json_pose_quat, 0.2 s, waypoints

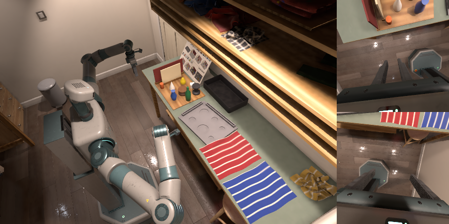R 370 -301 278, 0 0 -100, 0 -100 0, 128. L 439 559 259, 0 0 -100, 0 -100 0, 36. Base. Camera 267 -867 1318, 18 64 -75, 92 -38 -11
{"right": {"position": [0.370, -0.301, 0.278], "rotation": [0.000, -1.000, 0.000, -0.001], "gripper": 0.128}, "left": {"position": [0.439, 0.559, 0.259], "rotation": [0.001, 1.000, -0.001, -0.001], "gripper": 0.036}, "base": [0.000, 0.000, 0.000]}

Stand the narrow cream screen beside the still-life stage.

{"left": {"position": [0.439, 0.559, 0.260]}, "base": [0.056, -0.007, 0.015]}
